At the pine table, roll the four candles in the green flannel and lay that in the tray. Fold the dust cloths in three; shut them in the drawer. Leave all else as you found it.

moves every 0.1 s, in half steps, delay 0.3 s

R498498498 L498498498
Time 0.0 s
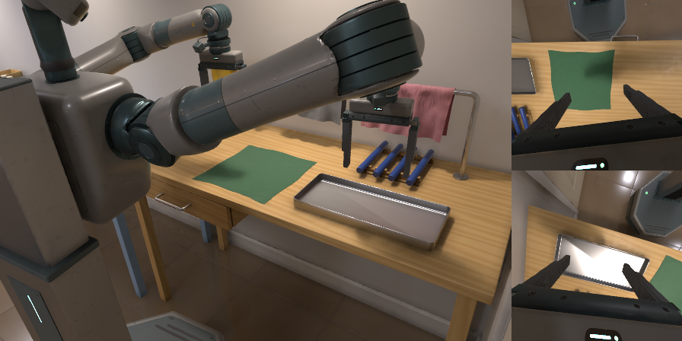C529 R567611449500600500413500549128e536523371 L474597539500600500413500549128e399548575

hold
R500500498
R502502500502502500500 L496498500
R506506500504504500500e508524494
R510512500506506500500e510536490
R514516499506508500500e513548485
R518522501508510500500e515554487
R520526505508510500500e517560487
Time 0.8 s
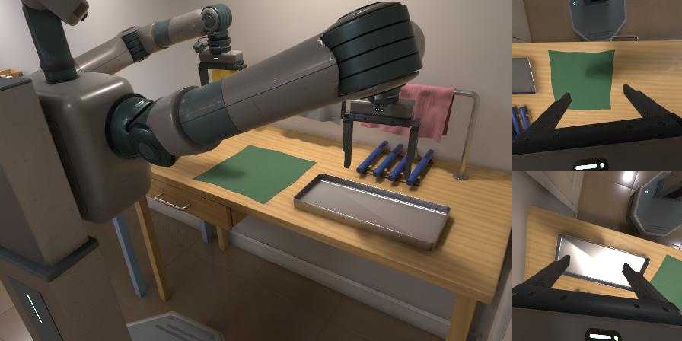C529 R568612449500600501413499550128e537524371 L474597539500600500413500549128e399548575

R521532511510510500500e520568491
R523536517510512500500e522576495
R523540525510512500500e526584503
R524544533512510501500e526588507
R524546543512510501500e529592515
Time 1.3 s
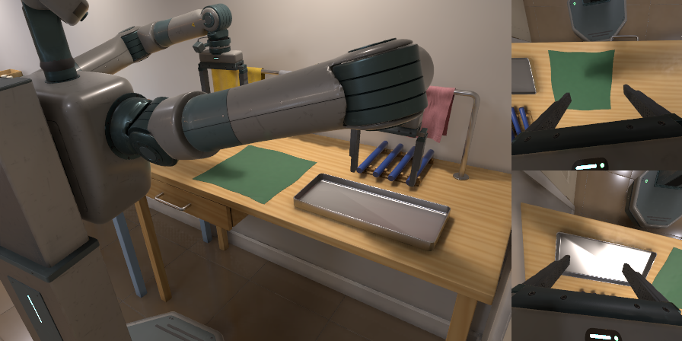C529 R572617449500600506417496555128e539535368 L474597539500600500413500549128e399548575

R521546553512508499500e531594525
R519544563510508500500e534590536
R518540573510506498500e536584546
R516536581508506498500
R514530591508504496500
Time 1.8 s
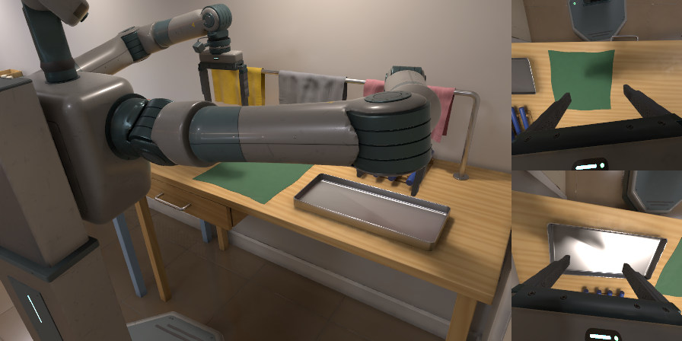C529 R577626457499599515422490561128e544552369 L474597539500600500413500549128e399548575

R513522600508502494500e536568574
R511514604508500494500e534556580
R509506608508500492500e530544585
R507496610506498490500e530532593
R505488610505498488500e526524593
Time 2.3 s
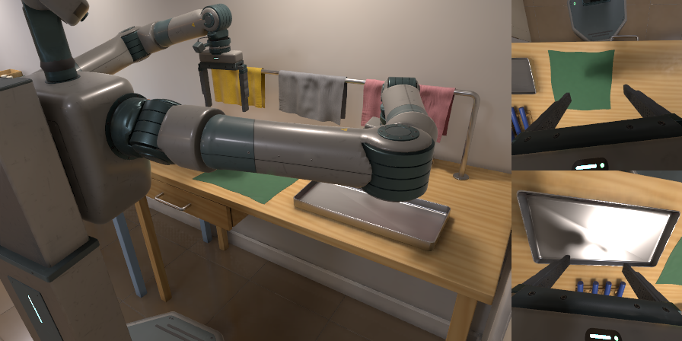C529 R581634474501598520424488563128e551568380 L474597539500600500413500549128e399548575

R503480606503498488500e522516589
R503474600503498486500e520504589
R502472592503498486500e516498581
R502468586503498486500e514492579
R502466576503498488500e509492568
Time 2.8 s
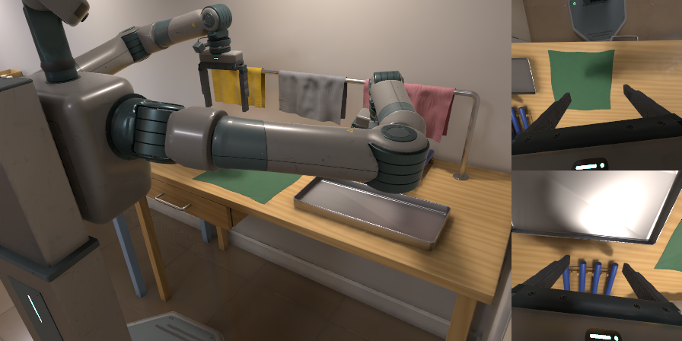C529 R583634497507597524422490562128e557575398 L474597539500600500413500549128e399548575

R499466568503498488500e507492560
R499468556503498488500e504490552
R498472546502498490500e504488546
R500476534502500492500
R499484522
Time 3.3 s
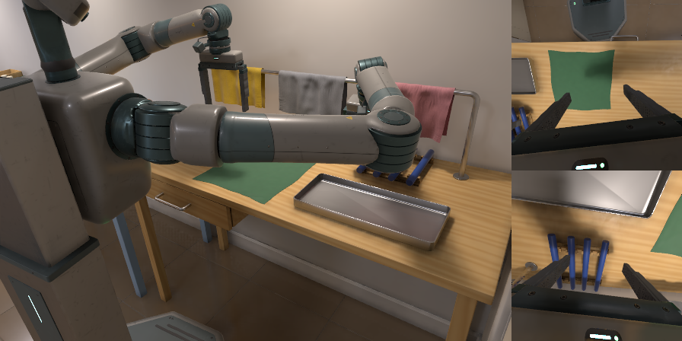C529 R584628514515595526421496561128e559574413 L474596539500600500413500549128e399548575

R499488512
hold
hold
hold
hold
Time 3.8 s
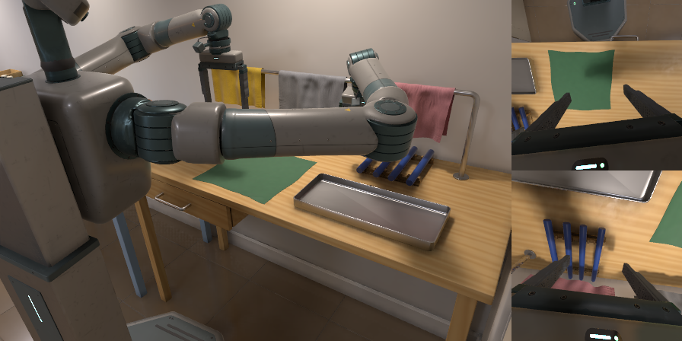C529 R584624522520594527420500561128e560572419 L474597539500600500413500549128e399548575

hold
R496496498
R494494498
hold
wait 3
R500506504500500498460
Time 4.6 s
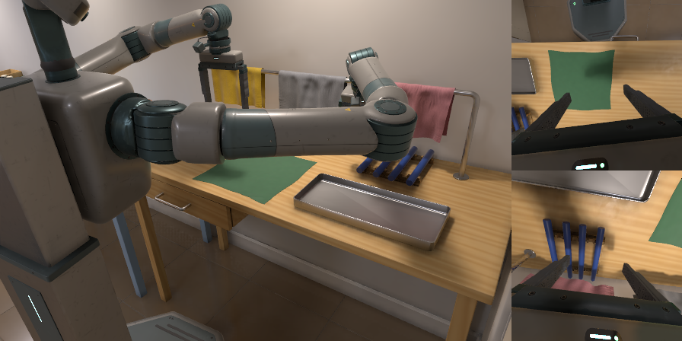C529 R584624522520594527420500560128e560572420 L474597539500600500413500549128e399548575

R504516510500500498460
R509530518500500500460
R515538523500500500460
R517544527500500500470
R517546527
R515546527
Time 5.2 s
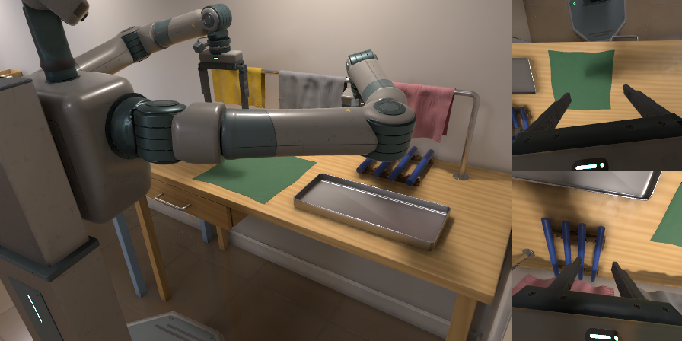C529 R584626523521594527420500560071e560573421 L474597539500600500413500549128e399548575

R515544523
R511544517
R509540514
R506540510e499510518
R504538510e497514516
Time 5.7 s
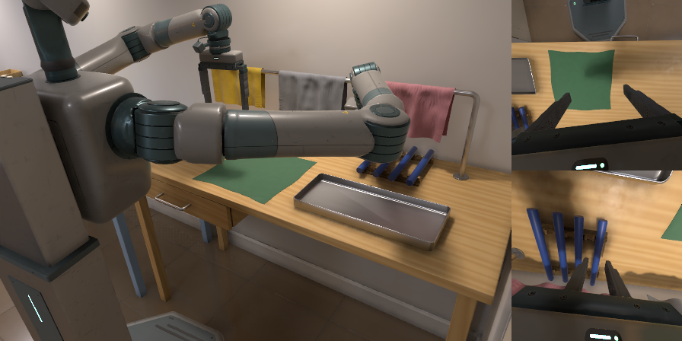C529 R588636529520594527420500560041e559577427 L474597539500600500413500549128e399548575

R504532508e497514514
R502524506e496514510
R500514502e498508508
hold
hold
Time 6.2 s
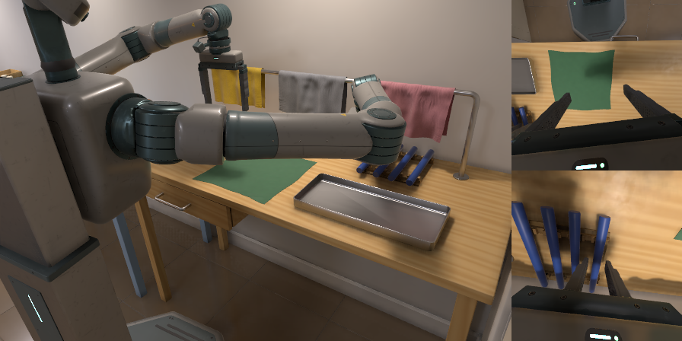C529 R591645532520594527420500560041e559580430 L474596539500600500413500549128e399547575

hold
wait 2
R498498498500500500496
hold
R498498498500500500496
hold
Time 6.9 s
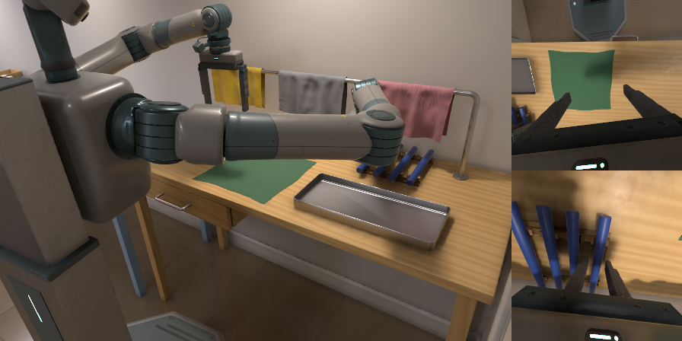C529 R591647532521594527420500560041e559580430 L474597539500600500413500549128e399548575

R498496500500500500496
hold
R496496500500500500496
hold
R496496500500500500496
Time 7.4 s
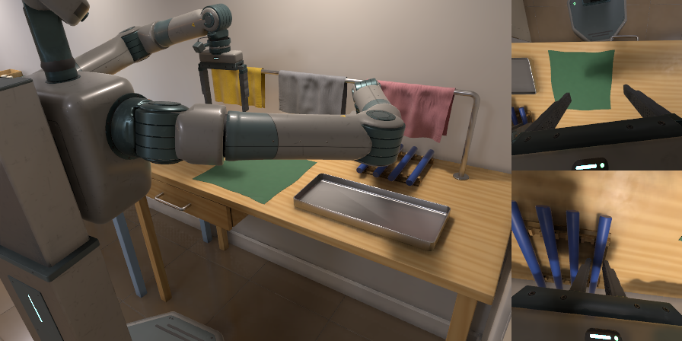C529 R591647532520594527420500560029e559580430 L474597539500600500413500549128e399548575

hold
R498498498500500498496
hold
R498498498500500500496
hold
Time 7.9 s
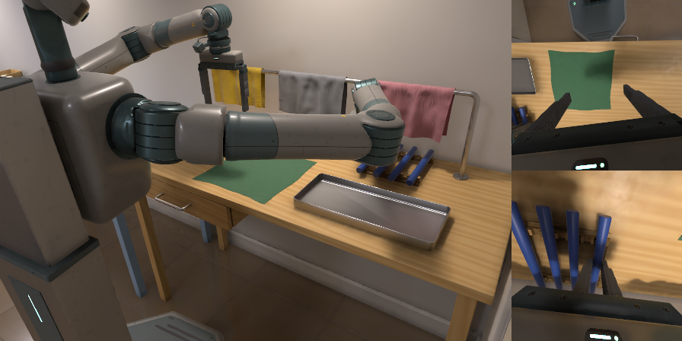C529 R591647532520594527420500560021e559580430 L474597539500600500413500549128e399548575

R498498500500500500505
hold
hold
R498486498 L496500502500498500460e498494500
R496476498 L496500504500494500460e494486500
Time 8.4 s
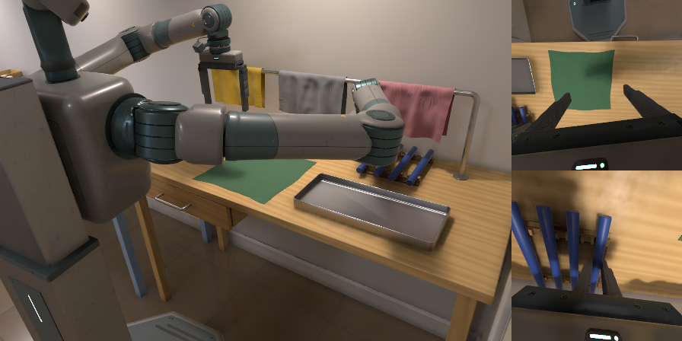C529 R591647532520594527420500560020e559580430 L474597539500600500413500549128e399548575

R496456496 L496502508500488500460e490478500
R492446496502498500500 L494502510500484498460e488482503
R478444493500492500500 L493504518500478500460e486488505
R459452490500484500500 L493506522500474498487
R437466489500474500500 L491510530500466500500
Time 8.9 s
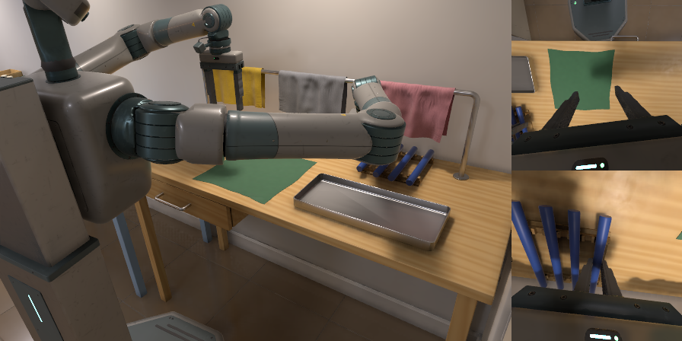C529 R591645532520594527420500560020e559579430 L474597540500600500412500547083e398546575

R419476486500466500500 L492512534500460500500
R405486485500460500500 L490512537500456500500
R397492483500456500500 L490514537500456500500
R395494483500456500500 L490514537500456500500
R395496483500456502500 L490514537500458500500
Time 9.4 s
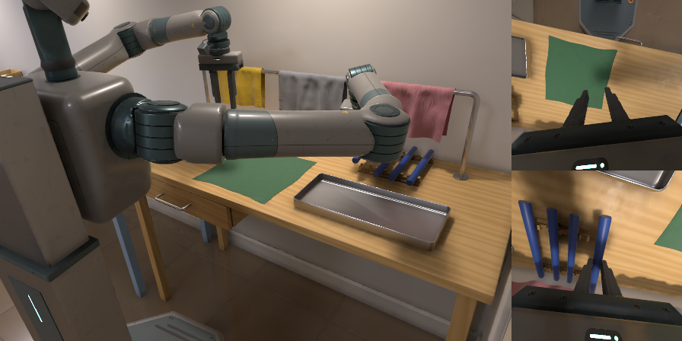C529 R582636530517594530413500550020e559576425 L473599545500600500404500528040e395544576

R397496485500456502500 L490512535500458500500
R397500485500454502500 L490512535502460498500
R397500489500454502500 L492510534502460498500
R397500491500456500500e500500502 L492510532502462500500
R400500493500456500500e500496510 L491510530500462500500
